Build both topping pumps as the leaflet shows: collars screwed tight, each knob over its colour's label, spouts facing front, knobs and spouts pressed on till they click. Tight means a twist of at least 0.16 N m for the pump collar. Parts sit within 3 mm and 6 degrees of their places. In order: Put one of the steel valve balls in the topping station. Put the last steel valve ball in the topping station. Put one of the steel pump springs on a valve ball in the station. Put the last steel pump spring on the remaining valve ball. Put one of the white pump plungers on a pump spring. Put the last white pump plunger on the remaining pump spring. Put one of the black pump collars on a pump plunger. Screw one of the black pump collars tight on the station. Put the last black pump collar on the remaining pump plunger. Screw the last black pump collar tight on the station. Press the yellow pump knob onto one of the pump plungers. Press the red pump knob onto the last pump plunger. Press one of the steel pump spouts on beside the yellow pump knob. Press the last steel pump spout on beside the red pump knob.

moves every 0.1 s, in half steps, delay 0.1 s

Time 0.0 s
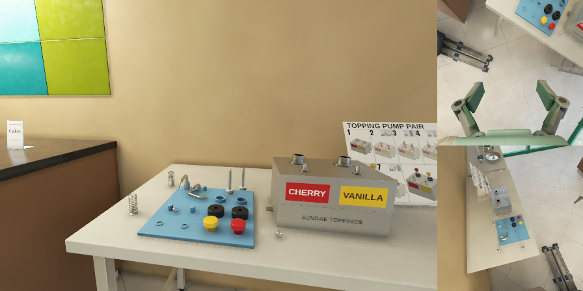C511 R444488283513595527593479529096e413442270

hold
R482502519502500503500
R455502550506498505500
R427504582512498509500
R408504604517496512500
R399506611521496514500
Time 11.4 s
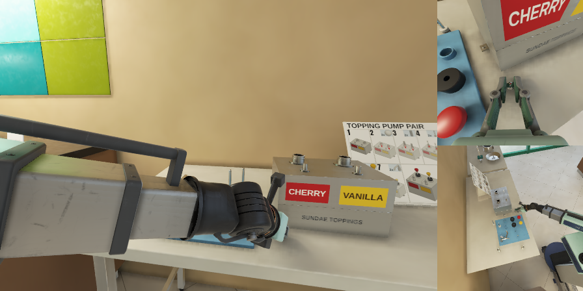C511 R538575362548559565581500441015e489536314

R500382500502500499500
R501370502
R504364502503500498500
R515362509
R529364518503500498500
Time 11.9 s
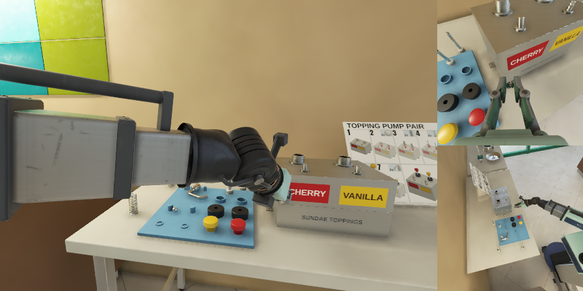C511 R538551362548558566581500441015e489517314

R556380533503502498500
R579402547505502496500
R602434560
R615458568
R623478571504500499500
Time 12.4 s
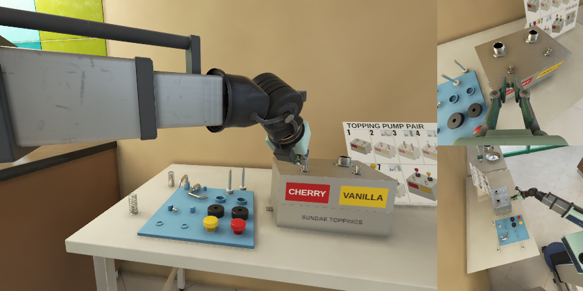C511 R551531370549556566580500441015e499500319

R625486573503500498500
R626490575505502496500
R626492575
R626494575503502498500
R623498571503500498500
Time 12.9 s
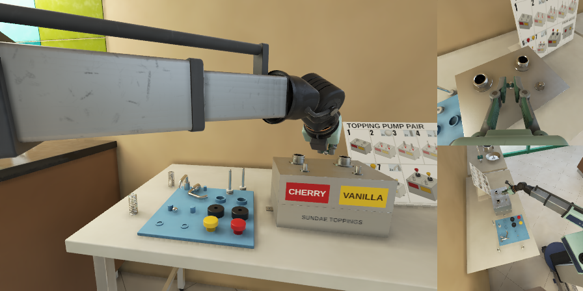C511 R575529384550554567580500440015e522498333

R606508562503500498500
R585516548
R554516531
hold
hold
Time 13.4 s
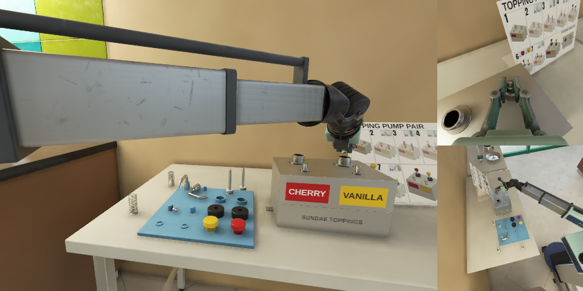C511 R593530395551553568580500440015e542500344

hold
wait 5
R499508498
R499514498500500500517
R499516498
hold
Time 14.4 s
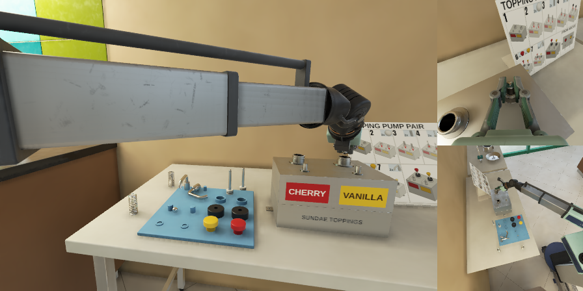C511 R594532395551553568580500440015e543502345

hold
hold
hold
hold
hold
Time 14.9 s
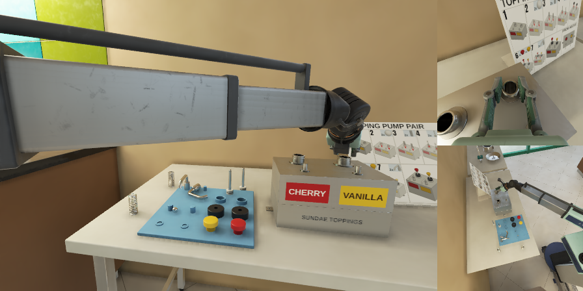C511 R594533395551553568580500440032e543503344

hold
R482464486500494500508
R460432475498486501500
R422426467497476500500
R388448470497470500500
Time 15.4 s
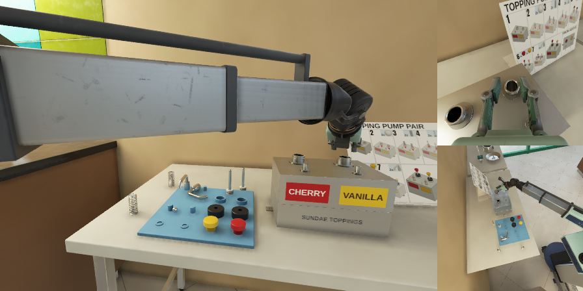C511 R590527393548553570582500443040e542499342

R364486478497464500500
R355514486497462500500
R352532488496462501500
R350542492496462501500
R350546492496462501500
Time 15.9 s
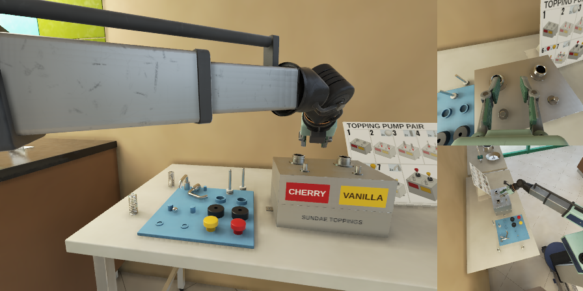C511 R564526389531555578593498464040e526495334

R350548492496462501500
R350548492497462502500
R350546492497462502500
R350548492496462501500
R350548492496460501500
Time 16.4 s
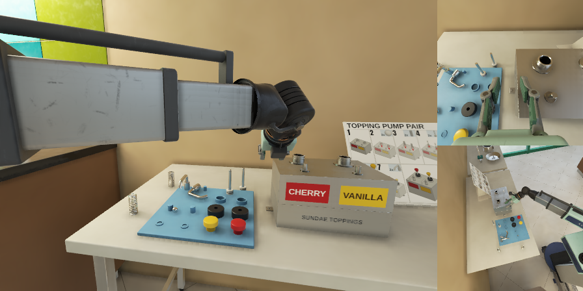C511 R535535387511557581599498488040e509502329

R350548492496460501500
R351546491496462501500
R350548489496462501500
R350548489496462501500
R350548489496462501500
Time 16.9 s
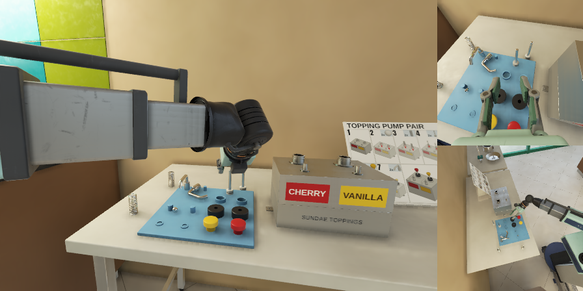C511 R506545386490559580599498514040e492509327

R351550491497462502500
R354554494497462502500
R362562495496462501500
R389568500496468501500
R421568503497476500500
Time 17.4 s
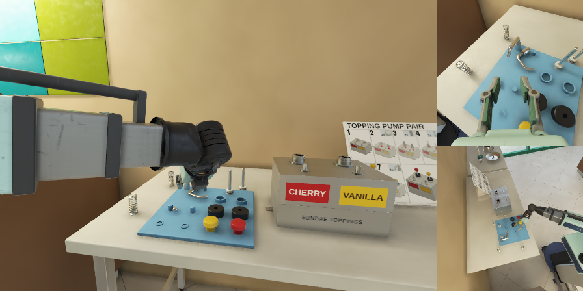C511 R477555384470561573592499538040e476516328

R457552503498484501500
R480530503
hold
hold
hold
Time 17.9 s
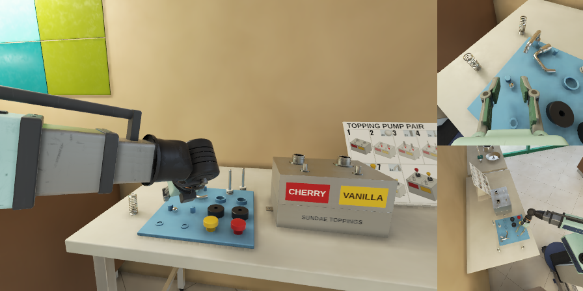C511 R470563385464562570589500546040e471523330

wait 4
R500512503500484500500
R501522507501468502500
R501532512501454502500
R501534512501448502500
R501536512501446502500
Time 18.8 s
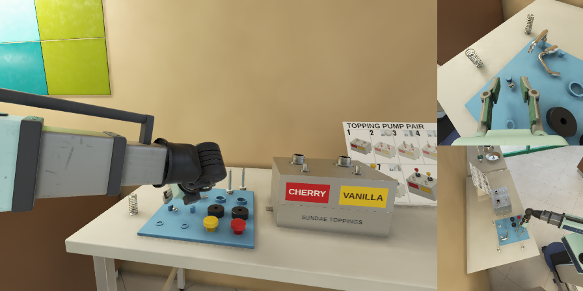C511 R470566386455561565582500557040e476526334

R500536510501448502500
R499534508501462502500
R495530506
R495520504
hold
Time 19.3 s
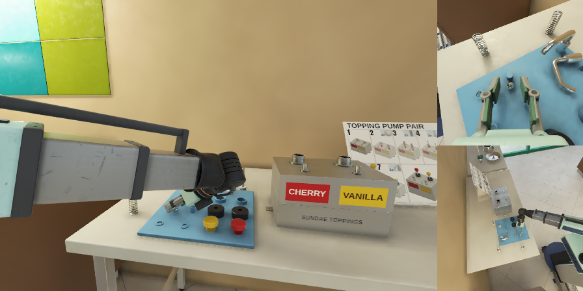C511 R470573388437560549562500579040e487533344

hold
R500502500500500500472
hold
hold
hold
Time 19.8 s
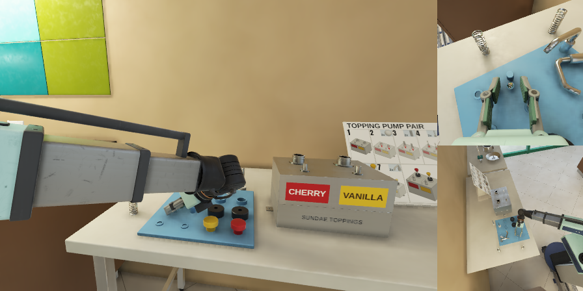C511 R469574388437560548561500579035e487534345

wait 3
R500498500500500500495
hold
hold
R500500500
hold
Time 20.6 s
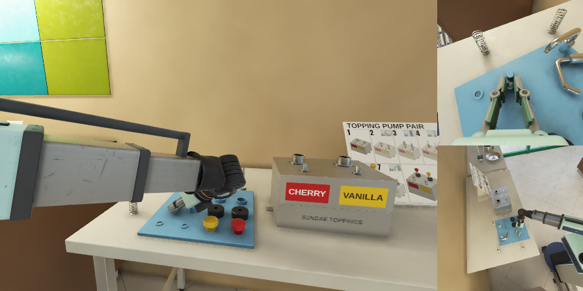C511 R469574388437560548561500579015e487534345

hold
R500470500
R503438500500502500500
R520406500500512500500
R541396501503524500500
R575400505503540500500
R605412512504554502500
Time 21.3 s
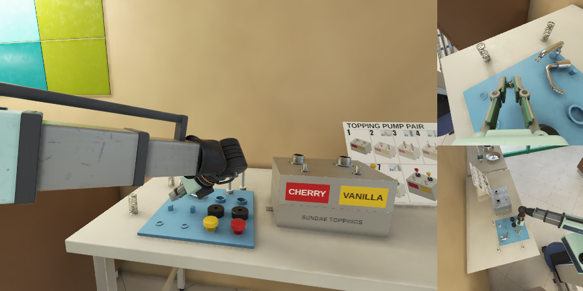C511 R472562388439561551565500576015e487524343

R627428518504562502500
R641440520504566502500
R646448522504568499500
R648452522504570499500
R650452524504570499500
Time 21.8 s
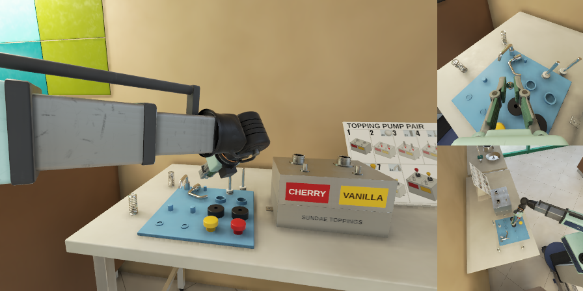C511 R495548391463559572589499546015e496513336

R651452522504570499500
R653454521504568499500
R651454519504568499500
R651454519504568499500
R651454519503570500500
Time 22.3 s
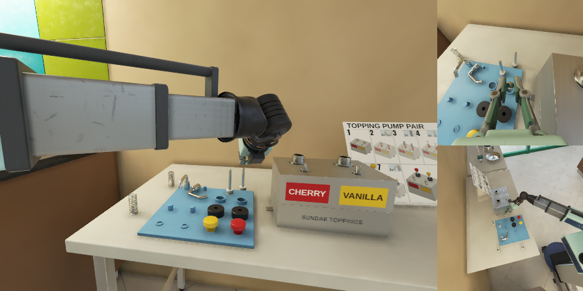C511 R524539396499557582600499502015e504506335

R651456519503570500500
R647458520504568499500
R630472518504558499500
R608486515503544498500
R571496511502528499500
